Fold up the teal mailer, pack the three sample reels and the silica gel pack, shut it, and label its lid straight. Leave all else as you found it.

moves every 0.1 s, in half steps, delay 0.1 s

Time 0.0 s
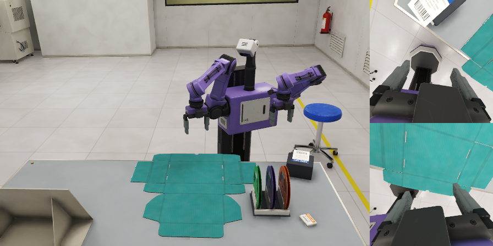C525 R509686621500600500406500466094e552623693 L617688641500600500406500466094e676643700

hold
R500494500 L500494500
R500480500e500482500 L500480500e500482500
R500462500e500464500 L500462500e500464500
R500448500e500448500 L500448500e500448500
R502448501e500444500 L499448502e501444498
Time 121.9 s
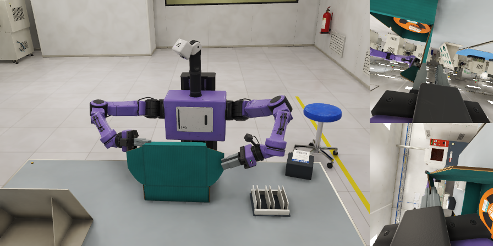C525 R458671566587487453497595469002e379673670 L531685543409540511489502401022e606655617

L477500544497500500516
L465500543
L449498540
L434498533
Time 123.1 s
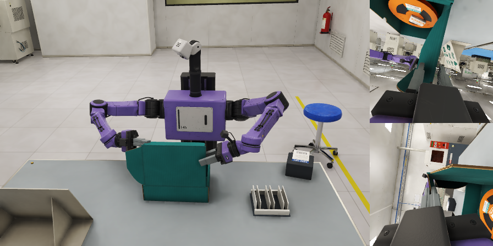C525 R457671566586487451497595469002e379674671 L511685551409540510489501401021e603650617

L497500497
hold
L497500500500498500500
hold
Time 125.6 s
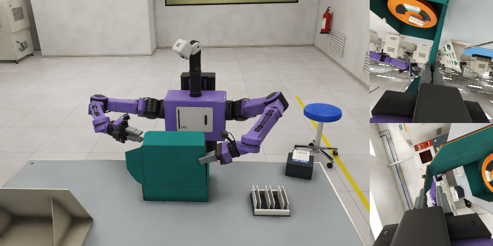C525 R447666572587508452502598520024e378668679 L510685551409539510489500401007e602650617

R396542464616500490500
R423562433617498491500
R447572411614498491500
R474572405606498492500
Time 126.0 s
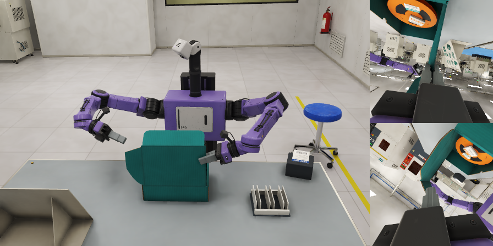C525 R430671568589529464508567574000e382659672 L510685551409539510489500401007e602650617

R493566411599500491500
R531554429578500494500
R577544448552500495500
R590528467
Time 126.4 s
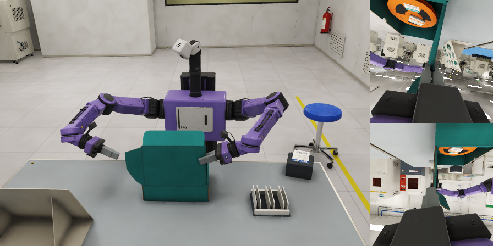C525 R426681554590540485509517598000e397658644 L510685551409539510489501401007e602650617

R567514484
R532506494
hold
hold
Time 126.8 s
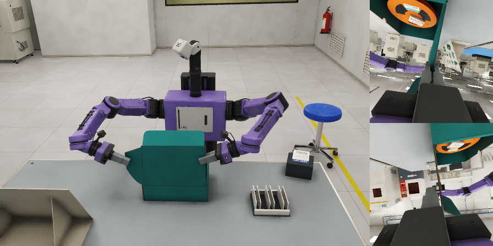C525 R437685550591540489509505599000e402658639 L510685551409539510489500401007e602650617

hold
R498500493503496500500
R498500490506494500522
R500502503
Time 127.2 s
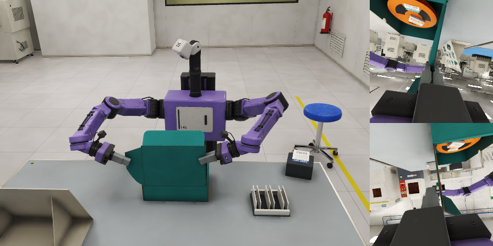C525 R437685550591540490509504600000e402659638 L510685551409539510489500401007e602650617

R504502522503496500540
R512500537
R520500541500500500516
R536500537
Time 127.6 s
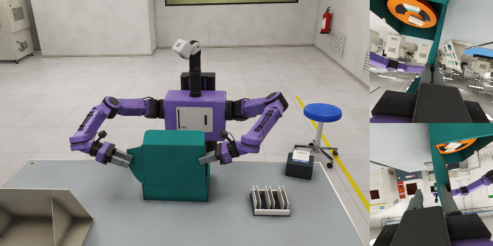C525 R438685553591540493507503600056e402658639 L510685551409540512487500401007e602651617

R550500531e478480534
R565500520
R573498508
R571498495
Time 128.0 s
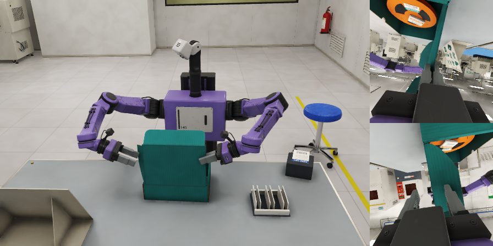C525 R446686557591541493507503600058e398655644 L511685551409539512488500401007e602651616

R564498484
R547500486501500498503
R530500490500500500460
R515500495498500499460
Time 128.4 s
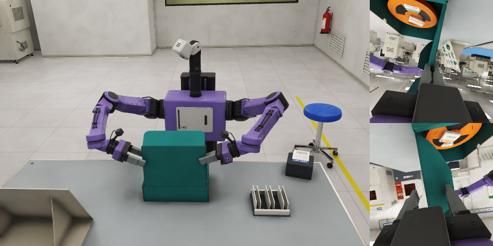C525 R455685556591540493506502600061e401653643 L511685550409539510490500401007e602650617

R507500498498500499460
R504500498500500500486
hold
hold
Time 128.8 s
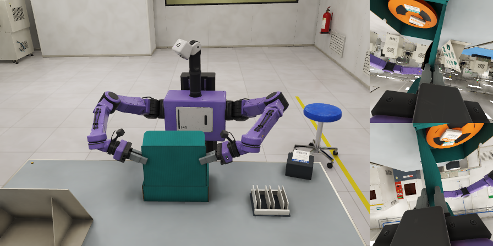C525 R456685555591540493506503600017e402653642 L511685551409540510489500401007e602650617

R505500504497500500500 L497502503497498500500
R504504520482500500500 L497504519483498501500
R507506538465500501500 L498506538465498501500
R508512555452500503500 L499512552452500503500
R508518560445500505500 L500518561445500502500
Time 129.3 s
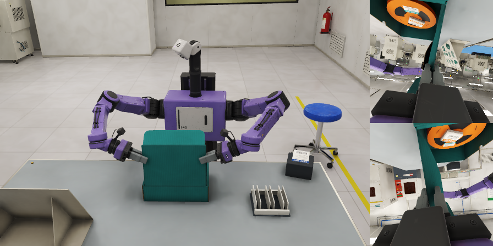C525 R456686557591540490506510599017e399652646 L511685553409540507490493401007e605649619

R508524560442500505500 L501522559444500504500
R508530558441500504500 L500528558441500504500
R509534556441500504500 L501534557442500505500
R509538553441498504500 L501538554442500505500
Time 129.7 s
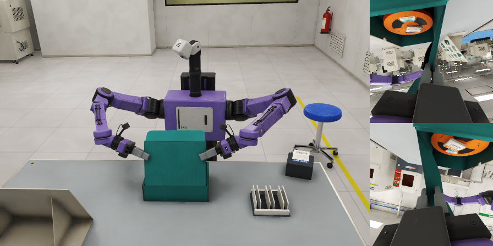C525 R456689567590537478506540591017e389653659 L511688562408539494490463408007e616650627

R507544549444498504500 L499542550442500505500
R509546545444498504500 L500546545442500505500
R508550542444500504500 L500550543444500504500
R507550538444500504513 L501550538446500503500
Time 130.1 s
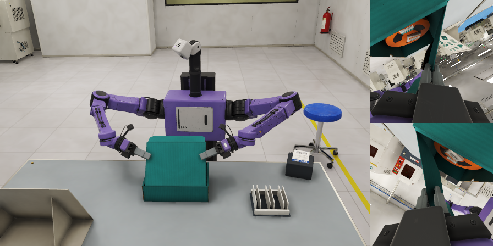C525 R457695575590530467505567574017e381662671 L512694571407533482491435425007e625658633

R502538528460500503500 L500538527460500503500
R494522519477498501518
R470510510
R444506509497500500500
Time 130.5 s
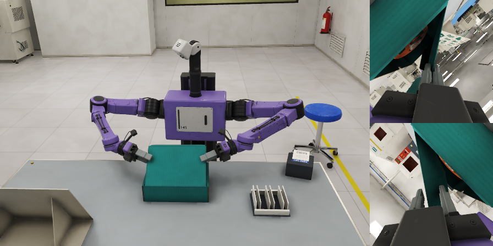C525 R457701580589522461504583555036e377672678 L512700575407526475493418443007e631667636

R418502505
R407496512500498506500
R424490547499478528500 L499502502502502501500
R449486591499458555464
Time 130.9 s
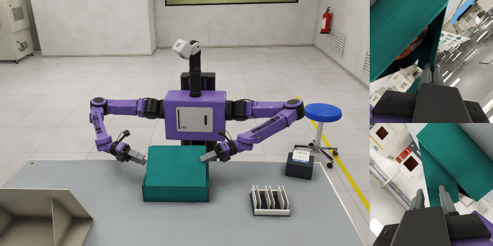C525 R446701581589522460503584554036e376676683 L512700576407526474492417444007e631668636

R479488620499444577500
R497492631499438589500
R515498625499436595500
R532500618498434597500e511430470
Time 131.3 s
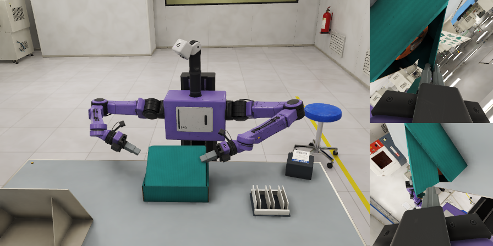C525 R441699598584551483462579548000e376678689 L512700576407526475492417444007e631668636

R551504606498432597500e522398448
R570504593498434594500e539370431
R593506573495446581500e558358418
R614506552493460563500
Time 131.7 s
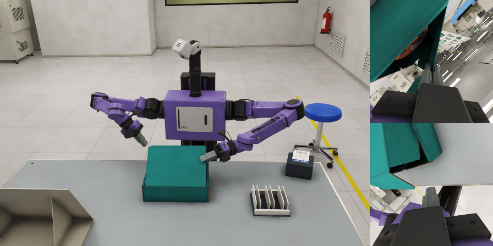C525 R448699615549587506415546524000e378664683 L512700576407526475492417444007e631668636

R631508527488476540500
R646510506486490522500
R655512490484498510500e604408415
R660512481482502503500e614422416
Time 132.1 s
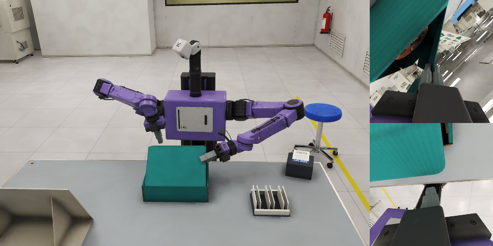C525 R468700621520598507402519507000e391642669 L512700576407526475492417444007e631668636

R659510477483502501500e621434420
R654508476484502500500e626446427
R639504475
R618502478
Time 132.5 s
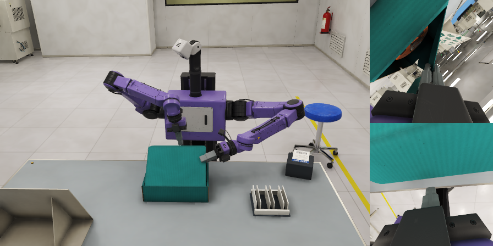C525 R492702618516599498401516506000e410630656 L512700576407526475492417444007e631668636

R580500485
R545500491
hold
hold
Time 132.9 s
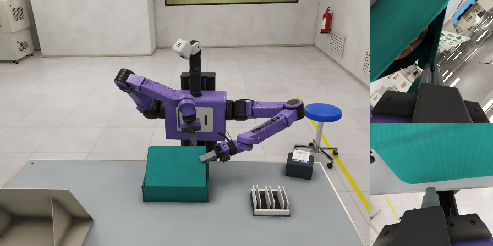C525 R507702615516599496402516506000e424627650 L512700576407526475492417444007e631668636

hold
hold
R497504479
R495512461497500500500
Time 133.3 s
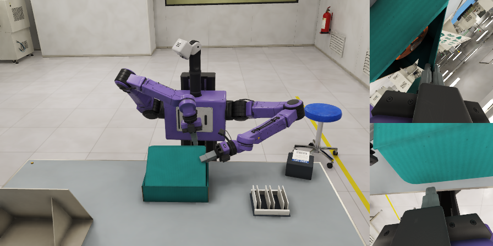C525 R508702615517598496402517506000e424627650 L512700576407526475492417444007e631668636

R494528449489502501500e505512483 L500504503
R494542449477504501500 L500504503499500502500
R495548451470504501500
R497544446467504501500 L500506506496502502500
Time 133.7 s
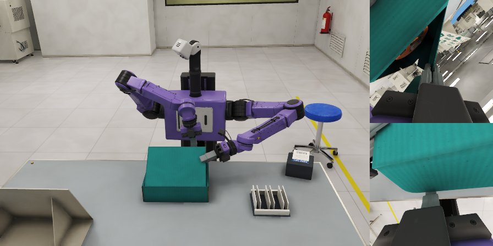C525 R507707608517598489402517506000e425628647 L512700576407526474493417444007e631668636

R498536448469504502500 L502508507496502502500
R497530452472504502500 L501512508493502502500
R496522465480504501500 L502516510490502502500
R499514477 L501518511487502502500
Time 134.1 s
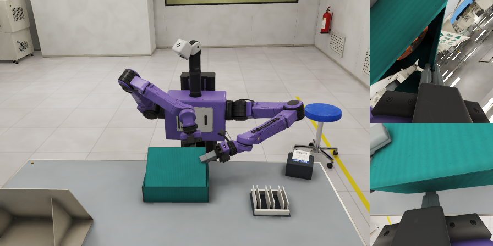C525 R507714601516595474402517505000e429627648 L512701576407525473493416447007e631669636

R498506487 L501522514483502501500
L501524514482502503500
L501528514479502503500
L501528514479502503500
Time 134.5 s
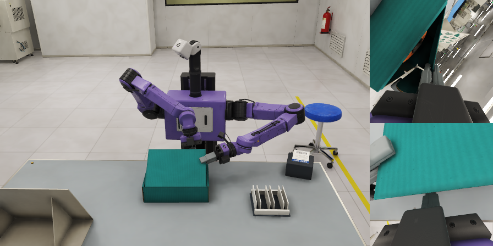C525 R506716599515595471402517505000e431626648 L512703577407521471493411455007e632673637

L502524510483502501500
hold
hold
hold
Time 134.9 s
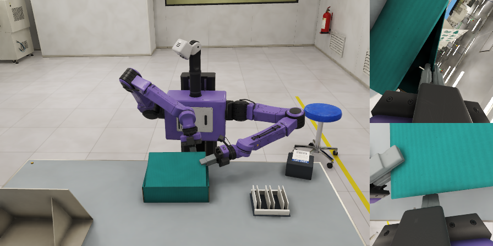C525 R506715599515594471402518505000e430626648 L512706579406518470494407463007e634680638

L502502501
hold
R498484509503498500500e483504501
R492450527511496496500e458504514
R478420531520494496500e436508521
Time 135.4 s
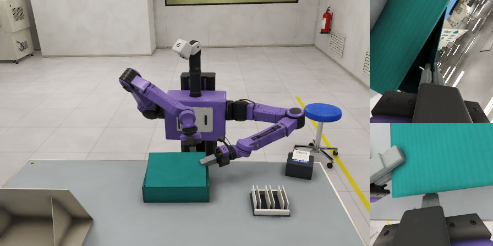C525 R506714600515595472402518505000e430626648 L512706579406518470494407464007e634680638

R463400515522494496500e429516523
R446402492524492494500e431524514
R433414468522492496500e440528508
R422440450518494497500e449530500
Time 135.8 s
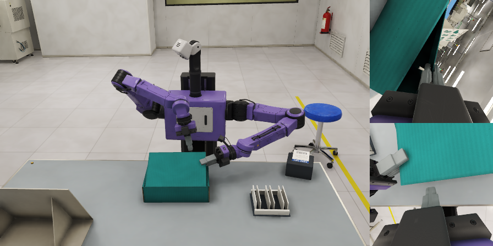C525 R500699601519597483402520504000e420628651 L512706579406518470494407464007e634680638

R419472437e458532493
R428508439506498500500
R446538452
R467546471 L503502500503500500510
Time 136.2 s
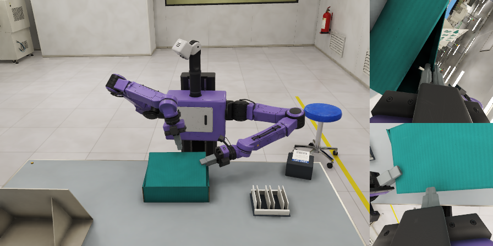C525 R488695592521597489402521503000e412633650 L512706579406518470494407464007e634680638

L508502499503500500509
R494516495 L527498500
L552494498500500500500
L579488498
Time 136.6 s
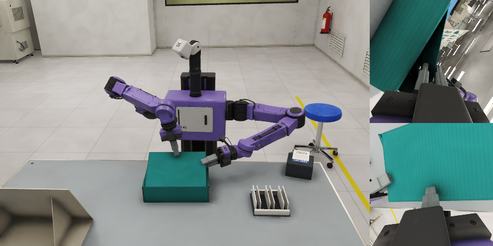C525 R485700589521597489402521503000e410636649 L514707579406519470494407463016e634680639

L602480496
L593480497
L562486499
R500514503
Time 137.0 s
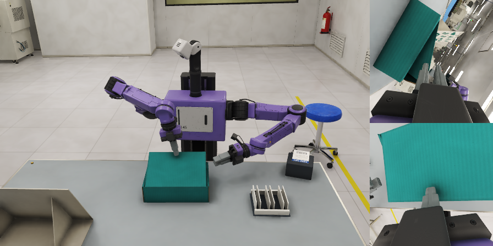C525 R485700589520597489402521503000e410636649 L529704578406518470494407463016e640681651

R499534510
R500552516
R501566517e491518489
R501570514
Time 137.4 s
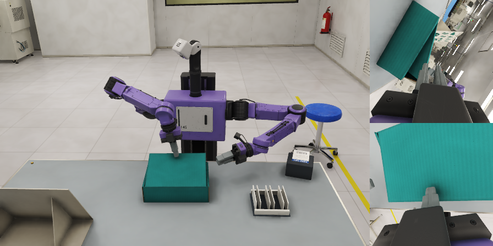C525 R485704591520597489402521503000e410636649 L531703578406518470494407463016e641682654

R501556511
R501548508
R500544506
R500534503
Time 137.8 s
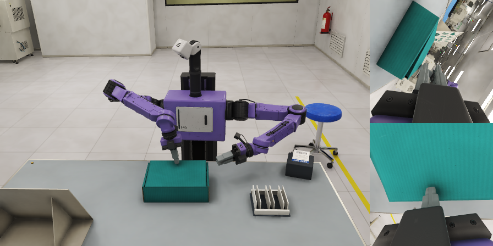C525 R485713592520597489402521503000e409639647 L531703578406518470494407463016e641682654

R500520503
hold
L500500500
hold
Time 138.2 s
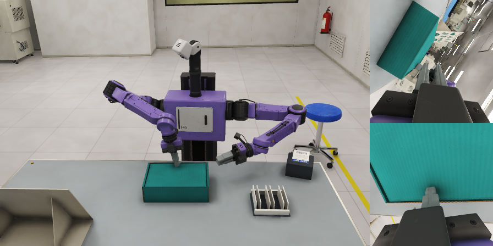C525 R485717593520597489402521503000e409640646 L531703578406518470494407463016e641682654

hold
R494478500 L530470499
R492454501 L554446499
R487430499e487488523 L555446498
R487426502
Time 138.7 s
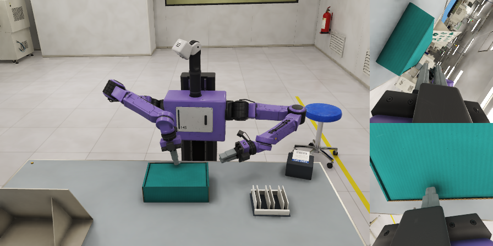C525 R484713593520597489402521503000e408639647 L536699578406518470494407463016e641684657

R489446501
R493472499 L501496498
hold
R500496500
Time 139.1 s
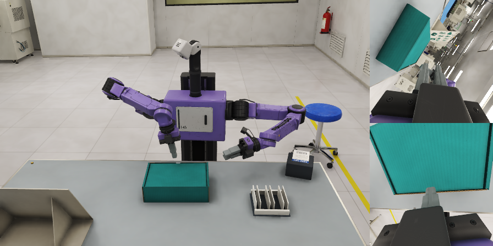C525 R483705593520597489402521503000e407637650 L538696578406519470494408463016e642685660

R500498500
hold
B496500503
B484500513
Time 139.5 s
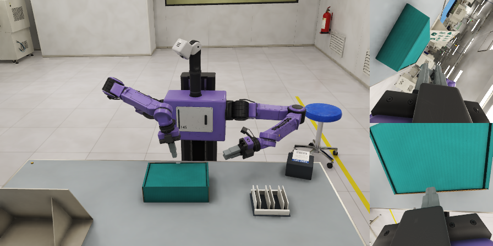C525 R483704593520597489402521503000e407637651 L539696578406518470494407463016e642685660

B468499527
L505496510 B455498539
R505494510 B449498543
L503498505 B451498540
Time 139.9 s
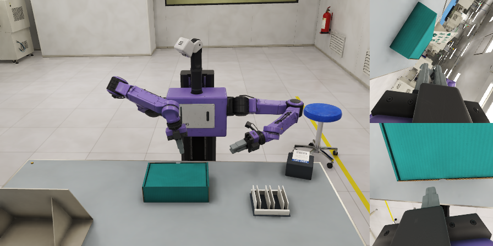C525 R493704605521597491402521494000e412637655 L550696595409518463497407462016e645685681

B460499532
L497502495 B475499520
hold
R498504493 L497504492
